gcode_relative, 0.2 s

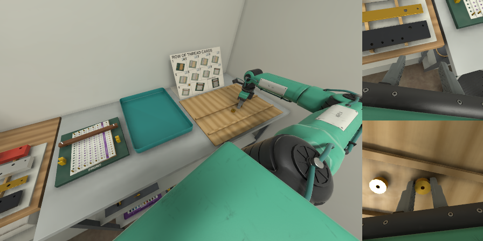R 354 -763 822, 0 0 -100, 19 -98 0, 27. L 467 432 933, 50 -35 -79, -57 -82 0, 60. Base. Head -39 46. Camera 114 -52 1345, 53 -44 -72, -63 -77 0

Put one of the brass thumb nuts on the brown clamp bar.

T1 G91 G1 X0.4 Y-0.3 Z8.3 A0.0 B0.0 C0.0 S16.4
